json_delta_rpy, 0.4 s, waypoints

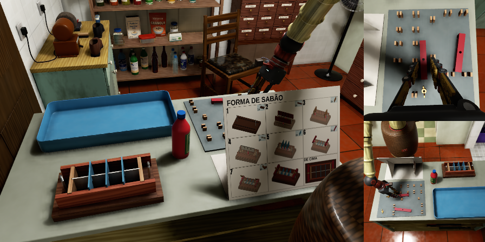R 668 -161 79, 7 41 -91, 98 -18 -1, 35. Base. Camera -14 502 678, 71 -35 -61, -44 -90 1

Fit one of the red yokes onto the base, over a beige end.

{"arm": {"position": {"x": -2.0, "y": -7.2, "z": -9.8}, "rotation": {"roll": -0.5, "pitch": 0.0, "yaw": 0.2}}, "base": {"forward": 0.4, "left": -0.7, "turn_left": 0.0}}
